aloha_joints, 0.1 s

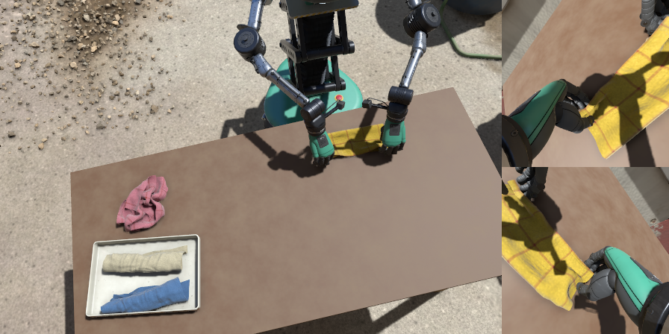R joints 76 28 -71 64 61 -64 17, 652 -146 822, -19 -7 -98, 93 30 -20, 23, tips 15 28 124, 21 67 125, 4 65 125, -13 66 121, -28 68 109. L joints 72 15 -61 58 48 -71 24, 657 78 822, -21 4 -98, -96 21 21, 23, tips 15 -28 125, 21 -66 126, 4 -66 125, -13 -66 121, -28 -68 109. Torso joints 228. Base. Camera 1280 -412 2154, -42 0 -91, 16 98 -7
[1.261, 0.266, -1.062, 1.005, 0.830, -1.231, 0.421, 0.24, 0.015, -0.028, 0.125, 0.021, -0.066, 0.126, 0.004, -0.066, 0.125, -0.013, -0.066, 0.121, -0.028, -0.068, 0.109, 1.328, 0.488, -1.234, 1.117, 1.073, -1.125, 0.290, 0.24, 0.015, 0.028, 0.124, 0.021, 0.067, 0.125, 0.004, 0.065, 0.125, -0.013, 0.066, 0.121, -0.028, 0.068, 0.109, 0.228, 0.000, 0.000, 0.000]

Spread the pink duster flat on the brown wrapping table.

[1.233, 0.323, -1.091, 1.093, 0.787, -1.127, 0.482, 0.24, 0.015, -0.028, 0.125, 0.021, -0.066, 0.126, 0.004, -0.065, 0.126, -0.013, -0.065, 0.122, -0.028, -0.068, 0.109, 1.293, 0.527, -1.224, 1.174, 1.021, -1.018, 0.323, 0.24, 0.015, 0.028, 0.124, 0.021, 0.066, 0.125, 0.004, 0.065, 0.125, -0.013, 0.066, 0.122, -0.028, 0.068, 0.109, 0.229, 0.000, 0.000, 0.000]
